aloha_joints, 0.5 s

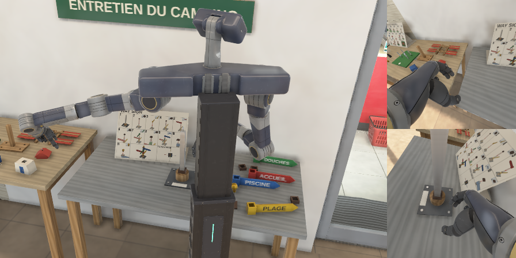R joints 39 16 -63 81 43 -74 -27, 386 -39 878, -37 7 -92, 60 78 -18, 63, tips 15 8 124, 24 85 125, 6 86 125, -10 41 65, -21 39 59. L joints 61 71 80 38 -29 -95 -71, 314 683 1040, 15 -40 -90, -94 -35 0, 56, tips 15 -12 125, 24 -82 125, 6 -83 125, -10 -40 66, -21 -40 59. Torso joints 745. Base. Camera -1229 253 1938, 87 -13 -48, -13 -99 3
[1.061, 1.235, 1.398, 0.667, -0.509, -1.667, -1.242, 0.58, 0.015, -0.012, 0.125, 0.024, -0.082, 0.125, 0.006, -0.083, 0.125, -0.010, -0.040, 0.066, -0.021, -0.040, 0.059, 0.685, 0.285, -1.095, 1.410, 0.759, -1.285, -0.465, 0.65, 0.015, 0.008, 0.124, 0.024, 0.085, 0.125, 0.006, 0.086, 0.125, -0.010, 0.041, 0.065, -0.021, 0.039, 0.059, 0.745, 0.000, 0.000, 0.000]

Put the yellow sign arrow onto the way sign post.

[1.058, 1.235, 1.398, 0.669, -0.508, -1.666, -1.242, 0.58, 0.015, -0.012, 0.125, 0.024, -0.083, 0.125, 0.006, -0.082, 0.125, -0.010, -0.040, 0.066, -0.021, -0.039, 0.059, 1.014, -0.013, -1.008, 1.625, 0.359, -1.526, -0.469, 0.66, 0.015, 0.008, 0.124, 0.024, 0.085, 0.125, 0.006, 0.086, 0.125, -0.010, 0.040, 0.066, -0.021, 0.040, 0.059, 0.745, 0.000, 0.000, 0.000]
